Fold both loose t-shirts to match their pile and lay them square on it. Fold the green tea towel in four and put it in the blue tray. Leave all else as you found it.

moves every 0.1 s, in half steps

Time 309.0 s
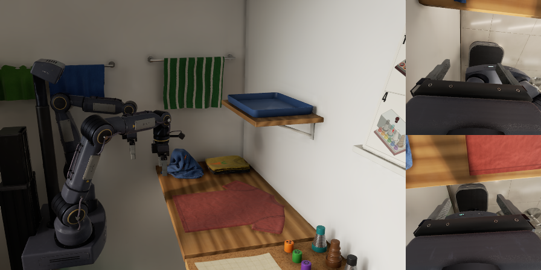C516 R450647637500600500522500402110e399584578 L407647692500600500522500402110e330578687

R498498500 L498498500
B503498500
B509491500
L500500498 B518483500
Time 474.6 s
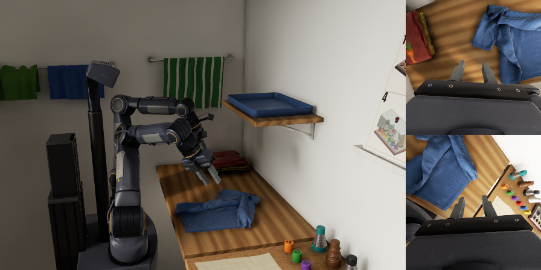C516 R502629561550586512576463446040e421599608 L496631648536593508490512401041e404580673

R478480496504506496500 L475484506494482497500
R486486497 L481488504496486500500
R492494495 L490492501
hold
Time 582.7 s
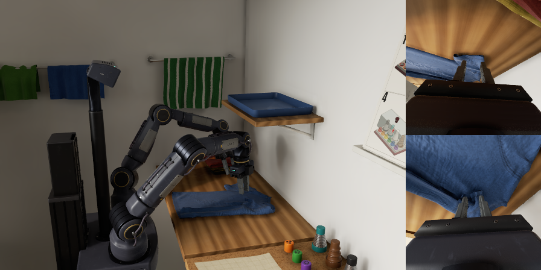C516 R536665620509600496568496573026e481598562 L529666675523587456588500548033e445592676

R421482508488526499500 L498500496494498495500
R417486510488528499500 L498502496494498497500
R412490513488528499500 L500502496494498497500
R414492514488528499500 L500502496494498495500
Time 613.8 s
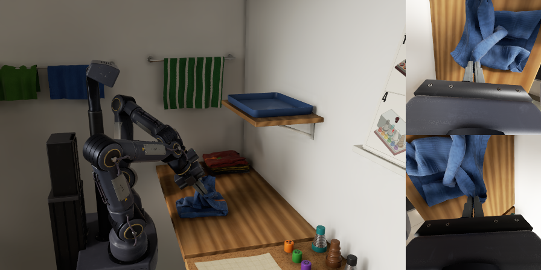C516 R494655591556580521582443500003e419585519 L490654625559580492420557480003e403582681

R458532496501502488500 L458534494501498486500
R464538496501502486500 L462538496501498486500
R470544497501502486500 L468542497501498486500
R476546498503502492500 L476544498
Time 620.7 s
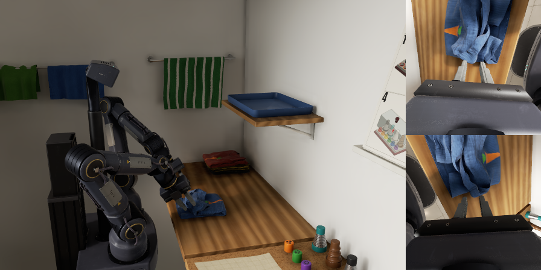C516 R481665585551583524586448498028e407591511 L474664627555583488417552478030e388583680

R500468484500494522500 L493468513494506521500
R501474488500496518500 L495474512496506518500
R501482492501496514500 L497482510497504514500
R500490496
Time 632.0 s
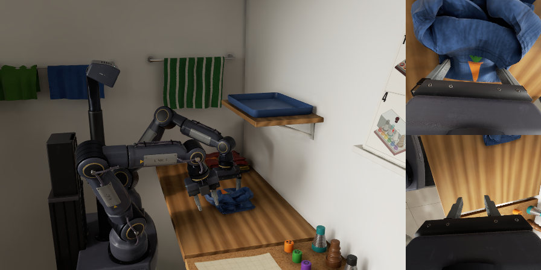C516 R498648553521594526595475516050e412589513 L519677637500600500406500465109e452595670

hold
L498502504500498500500
L495502510500488500500
L492502517500478500500
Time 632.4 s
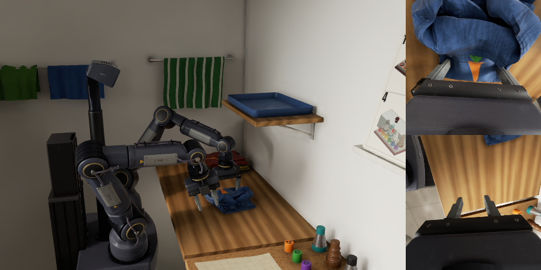C516 R498648553521594526595475516050e412589513 L519677639500600500409500459109e451594671

L490502521500472500500
L488502519500470500500
L488502519500470500500
L488502519500470500500
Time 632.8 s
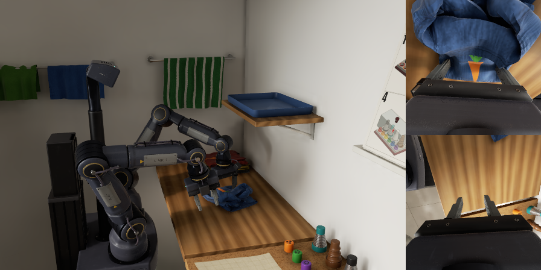C516 R498648553521594526595475516050e412589513 L517677642501600500419500441109e449593671

L484502519500470500500
L482502518502470500500
L482502518502470502500
L482502516500470502500
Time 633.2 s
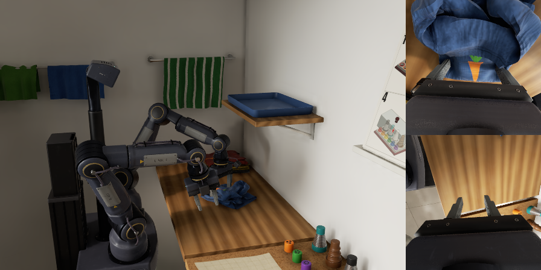C516 R498648553521594526595475516050e412589513 L514677645500600500432500426109e446591672

L482502514500472500500
L481502514500470500500
L481502514500470500500
L479502514500470500500
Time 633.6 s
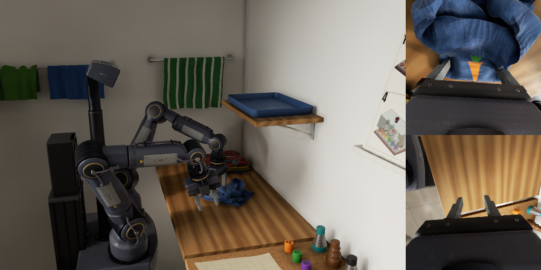C516 R498648553521594526595475516050e412589513 L510677648501600500452500412109e442589672

L479502512500470500500
L479502510500470500500
L479502508500470502500
L477502508500470502500
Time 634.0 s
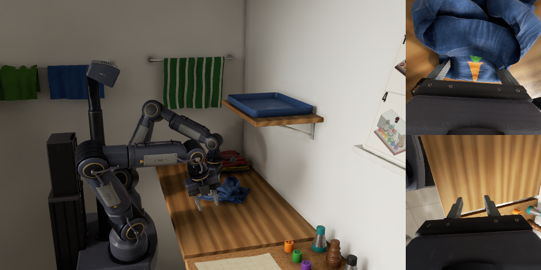C516 R498648553521594525595475516050e412589513 L506677650500600500472500404109e438587672

L477502506500470500500
L475502506500470500500
L478502504500470500500
L478502504500470502500
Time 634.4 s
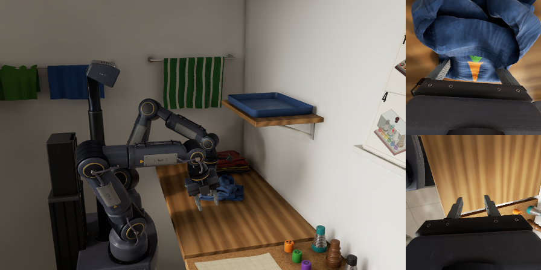C516 R498648553521594525595475516050e412589513 L502677650501600500493500400109e434585672

L478502502500470502500
L478502502500470500500
L476502500500470500500
L472502497500472500500
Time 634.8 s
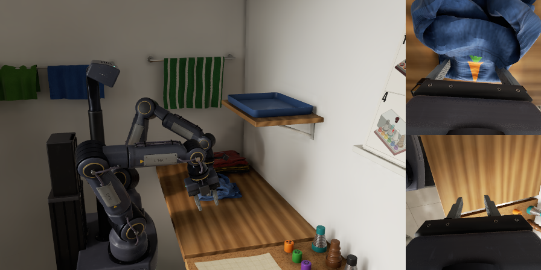C516 R498648553521594525595475516050e412589513 L498677650500600500515500401109e431584672

L470502497500480500500
L464502494500490502500
L459502492500496502500
L455502491
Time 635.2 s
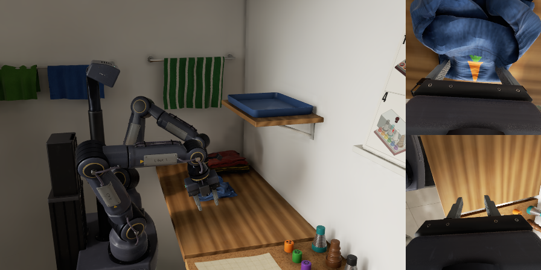C516 R498648553521594525595475516050e412589513 L491677649500600500522500402109e426583672

L451502491
L445502488
L443502488
L443502488
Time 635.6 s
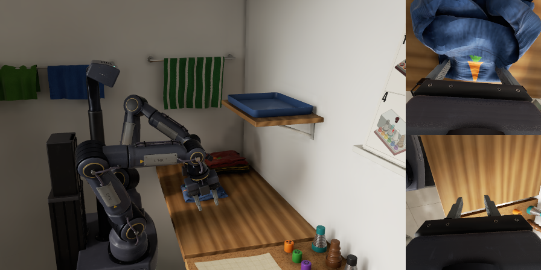C516 R498648553521594526595475516050e412589513 L480677647501600500522500402109e418581674

L449502491
L463502492
L476502496
hold
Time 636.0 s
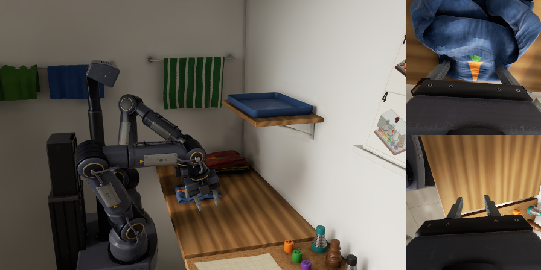C516 R498648553521594525595475516050e412589513 L474677645501600500522500402109e412581676

hold
hold
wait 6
L494502499
L488502499
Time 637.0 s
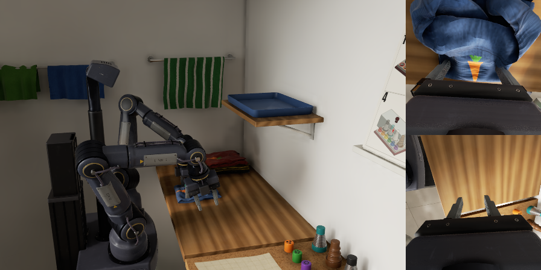C516 R498648553521594525595475516050e412589513 L474677645500600500522500402109e412581676

L480502496500498500500
L470502495
L465502492
L459502492500498502500
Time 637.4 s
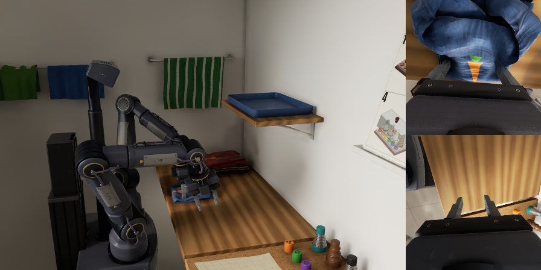C516 R498648553521594525595475516050e412589513 L469677644501600500523500403109e408581677

L459502492
L459502492500498500500
L459502492500498500500
L461502492
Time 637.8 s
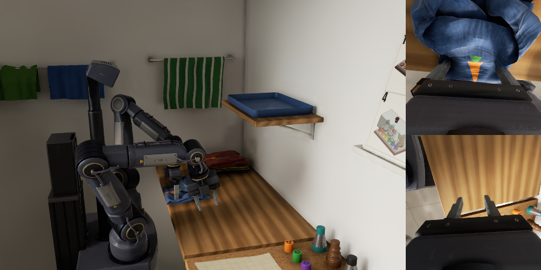C516 R498648553521594525595475516050e412589513 L462677642501600500524500403109e402581679

L464502494500498502500
L470502495
L478502496
hold
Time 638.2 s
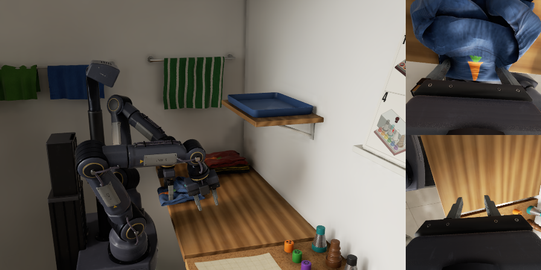C516 R498648553521594525595475516050e412589513 L455677641500600500525500403109e398582680

L494502499
hold
hold
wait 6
L498488502
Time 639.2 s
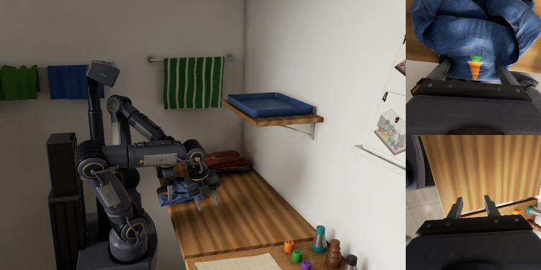C516 R498648553521594525595475516050e412589513 L454677641500600500525500403109e398582680

L498470502
L500454500
L500448500500500498496
L502448500498508496500
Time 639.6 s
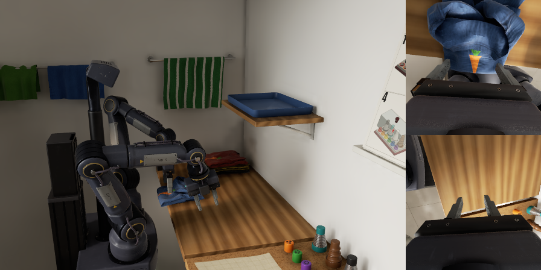C516 R498648553521594525595475516050e412589513 L454667641501600500524500403109e393583682

L504454502499518492492
L506460503499522490500
L506460503499524490500
L508464505499522490495
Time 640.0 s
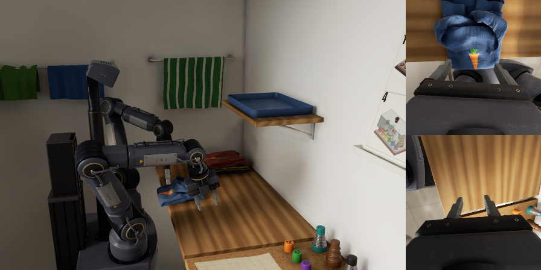C516 R498648553521594525595475516050e412589513 L456658641508600498508498400096e388585684

L509466507499522490492
L511472507499522490495
L511476507499522490494
L513482507501522490500
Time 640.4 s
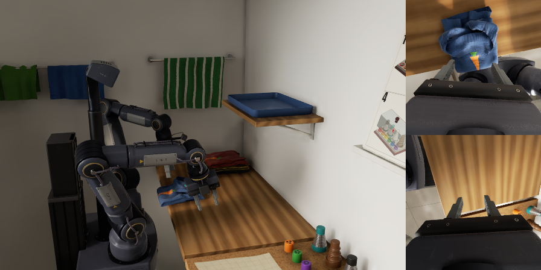C516 R498648553521594525595475516050e412589513 L458652643515599496491497400087e384587686

L513486507501520492500
L512492505499516494500
L508496505499512494500
L504500504
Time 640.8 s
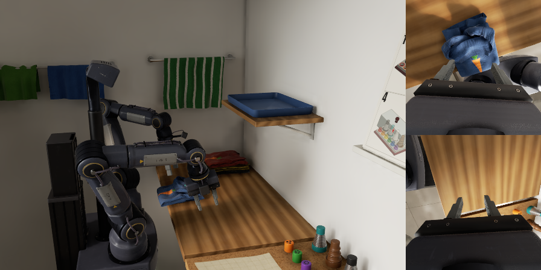C516 R498648553521594525595475516050e412589513 L461650644519598494480498402087e382587687

L500500502500502498497
L500500500500500500500
hold
hold
hold
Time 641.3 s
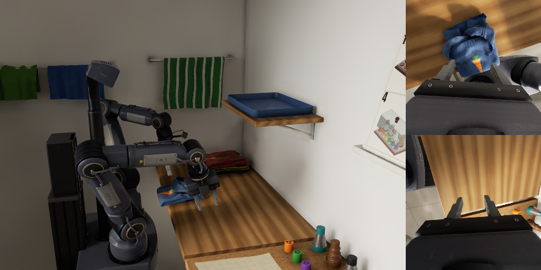C516 R498648553521594525595475516050e412589513 L461650644519598494479498402084e382587687

B497499501
B490497505
B479495511
B468492516
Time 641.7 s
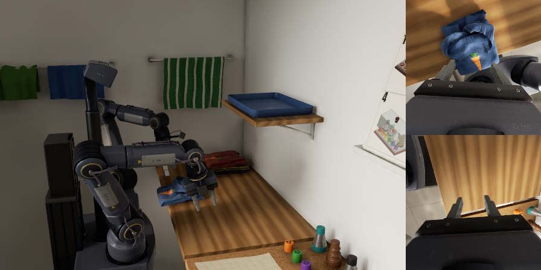C516 R496648552520595526595475518050e409589511 L457651643519598494481498402084e377587684

R494498499 B458489521
B450486525
B444484528
B439482531
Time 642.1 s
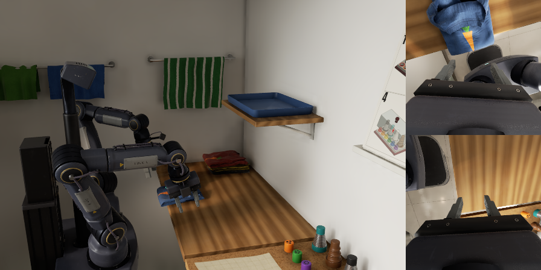C516 R479648549518594527594475525050e397589501 L434651637520598495488498401084e352587672

B437482532
B437482532
B438482531
B442483529
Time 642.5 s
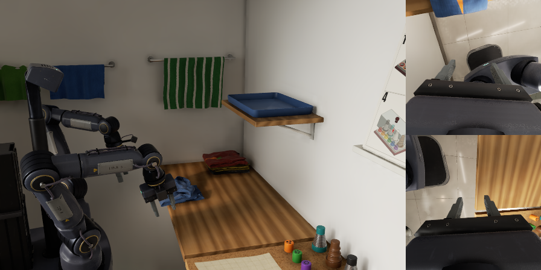C516 R459648543516594529591475534050e382589487 L405650626520598497498498400084e320587653

B447485527
B454487524
B461490520
B471492514
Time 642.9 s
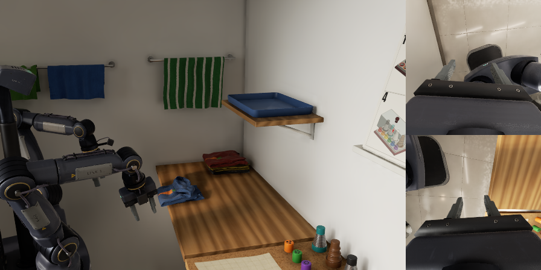C516 R444648537514594530588475540050e371589476 L385650615521598499505498400084e298587637

B483495508
hold
hold
hold
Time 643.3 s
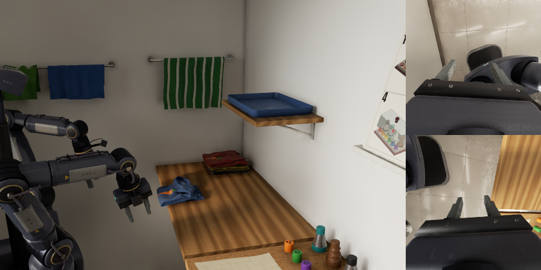C516 R441648535513594530587475541050e369589474 L381651613520598499507498400084e293587633

hold
hold
hold
R498500502
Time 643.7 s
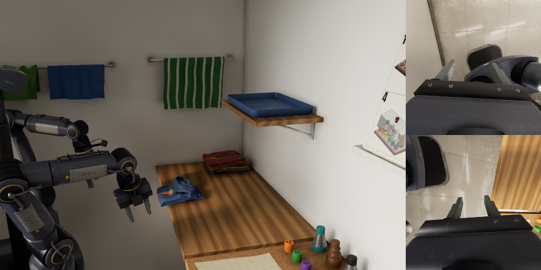C516 R441648535513594530587475541050e369589474 L381650613520598499507498400084e293587633

R497500512502500498500 L503500506504504498500
R494498523505500494503 L509500513510508499500
R490498537509498491500 L516500522516512498500
R489500547511498489504 L521500528522516496500
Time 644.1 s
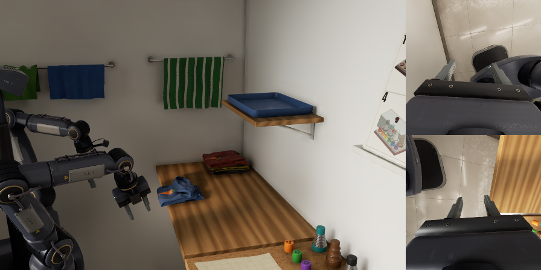C516 R440648541517592535586469541050e369589473 L383651617522597507499507400084e295587633

R489502551513498489500 L523500530524518496500
R489502553513498487500 L525500529524518496497
R491502553513498487500 L525500527526518497500
R491502553513498487503 L525502527526520497500
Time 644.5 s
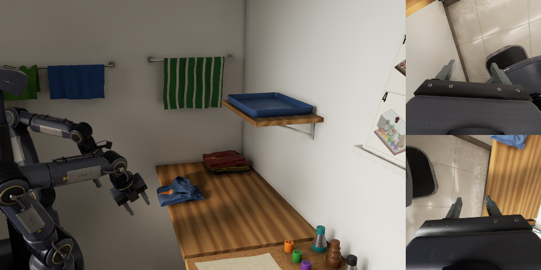C516 R438649553525586544582457538057e369590472 L389651623526594522486526404084e299585632

R491504553513498487500 L527504527526520497500
R491504551513498487500 L527502527524518496495
R491506551513498487500 L530504525526520497500
R493506550513498487504 L530504523527520495500
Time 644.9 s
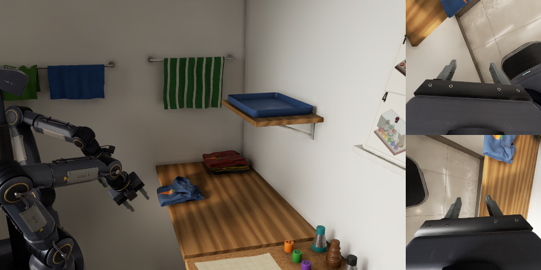C516 R436650564532579552577446535061e370589473 L396652629532588535473544414079e304584632

R493506550513498487500 L530504521527520495500
R493508550514498485500 L530504521524518496500
R495510548513498487500 L530506519524518496500
R497510546513498487503 L532508519526520497497
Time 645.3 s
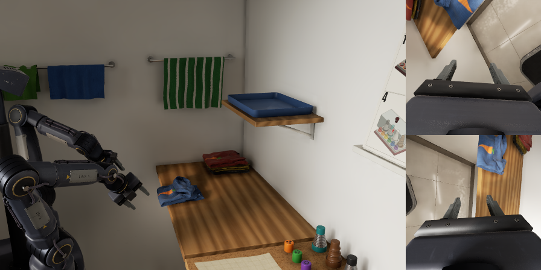C516 R435652575539570560571436530064e373587476 L403653633540579546463560429079e308582631

R497508546513498487500 L532508517527520495500
R496510544513498487500 L530508517525518494500
R498508538511498489500 L527506515520516496500
R499508532509500489500 L523504512518514498500
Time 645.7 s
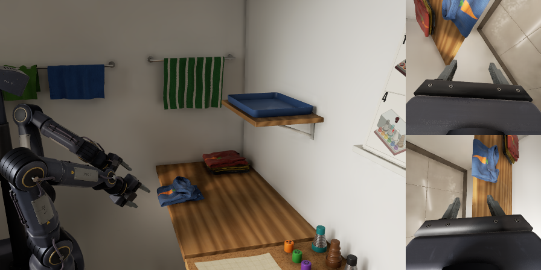C516 R435654584544561566564427525064e376584483 L409655637549569553457572446076e314581631

R497506526509500491500 L519504508516512498500
R496504518506498497503 L512504505
R497502506e497496512 L504500500502502498500
Re491496509
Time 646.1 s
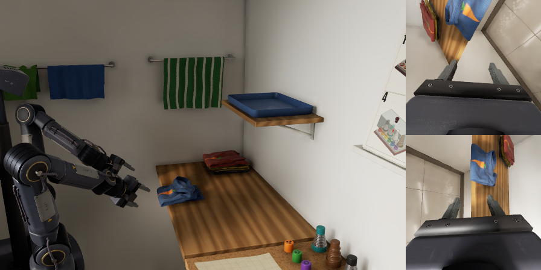C516 R435656587545557568562425522064e377583487 L412656638552566555455576452076e316581630

hold
Re491496507
hold
hold
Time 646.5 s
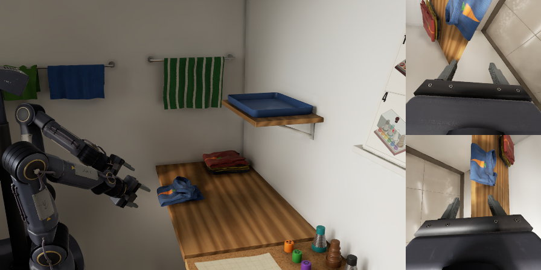C516 R435655587545557568562425522067e375582488 L411656638552566555455576452076e316581630

Re491498507
hold
hold
R498498502e493498507 L498498500500500500497
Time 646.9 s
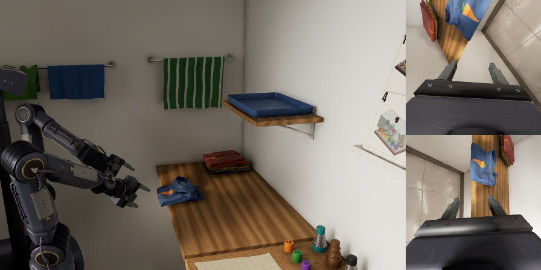C516 R435656587545557568562425523067e374582489 L411656638552566555455576452076e316581630

R500498504502500498500 L502500502504502500497
R501500510505500494500 L508502503508506499500
R498506516505498494500 L514504503510508499500
R498506518505498494500 L514504505510508499500
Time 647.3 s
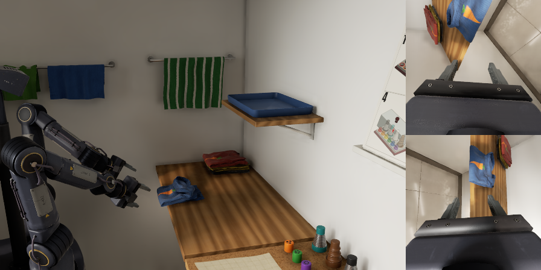C516 R435656590546554570559422521067e371580495 L414656639554562556453578459073e318581630

R498506520507500495503 L514504505510508499500
R500508524507500493500 L518506506514510497500
R501512530509498491500 L523508508519512496500
R501514534511498491500 L529510509522516496500
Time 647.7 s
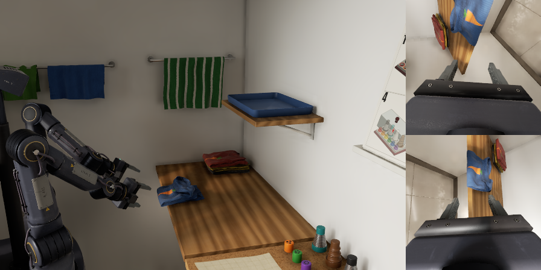C516 R435658596549547574554418516070e368577508 L418658640560554559452583472073e323580629

R500516536511498489500 L533512509522518496500
R504522541512498485500 L535516508523516494497
R510530543510498479500 L535524508518510486497
R518538542509498475500 L538536506512506477500
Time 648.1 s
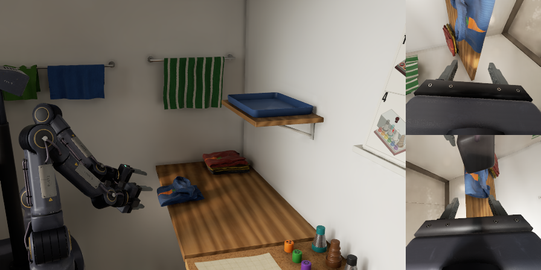C516 R436663604553536577545411511070e364579536 L425662642568543559455588488073e335581628

R526548539507498473500 L538550504509502473500
R531552535507500473500e521578657 L536556502507500473500
R525542527506500479500e523570613 L528544499504502476500
R515526516503498486500e515552570 L516528498504502484500
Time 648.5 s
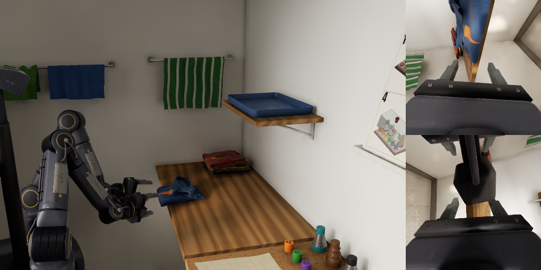C516 R443674612558521579527404506070e366594568 L433674643576525560473596494070e359588627

R505510507e507526533 L504510496
R500502500500500498500e503508508 L500500498500500498500
R498498498
hold
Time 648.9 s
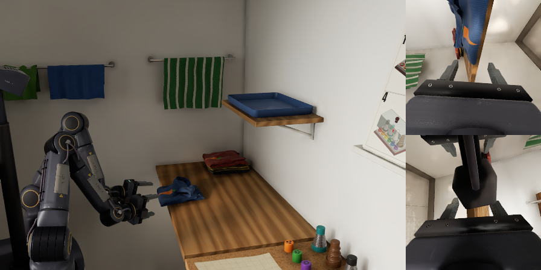C516 R443675612558520579525403506070e367597572 L434674643576524560475597494070e362590627

R502498502 L502500500
R505500507 L508502505
R509504513 L513502509
R514504519 L519504514
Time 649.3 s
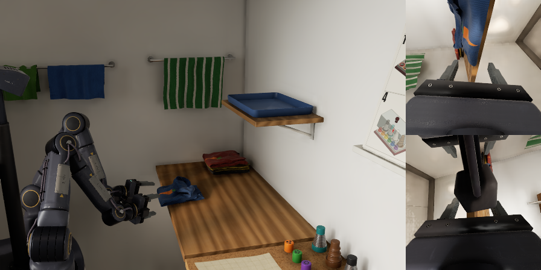C516 R444675614558520579525403506070e367598573 L436675644576524560475597494070e363590628

R520504526 L524506518
R521506528 L528506523
R521506528 L530506521
R521504528 L528508521e518510502
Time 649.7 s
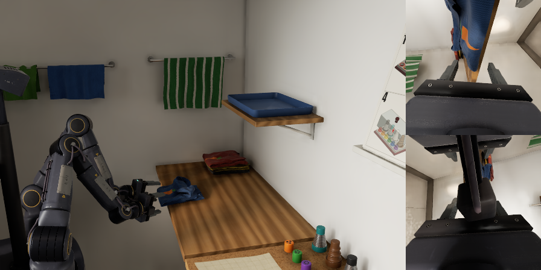C516 R449677620558520579525403506070e369601576 L442676649576524560475597494070e366593629

R520504524 L524506518
R514504518 L519504512
R509502511 L511502507
R504500504 L504500502
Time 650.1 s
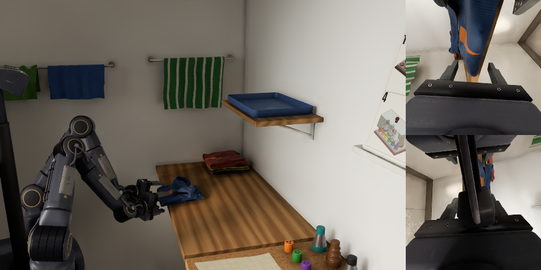C516 R453678625558520579525403506070e371603578 L446678653576524560475597494070e369594630

L500498500
hold
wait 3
R500498496e508498497
Re508498497 L498496498
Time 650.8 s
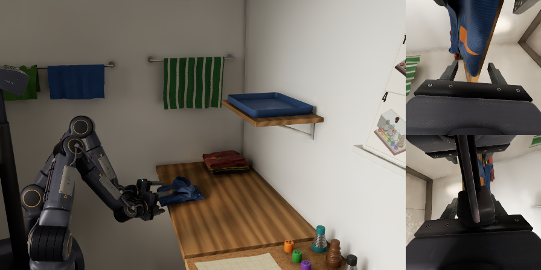C516 R453678625558520579525403506070e372603578 L446678653576524560475597494070e369594630

hold
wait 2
R498498498502500500492 L500500498500500500492
hold
R500500498500500500492 L498498498500500500492
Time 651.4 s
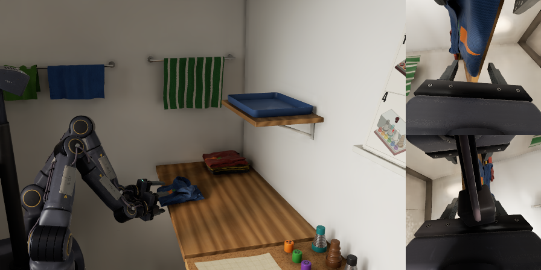C516 R453678625558520579525403506070e372603578 L446678653576524560475597494070e369594630

hold
R498498498500500500492
R498498498
R498498498500500500492
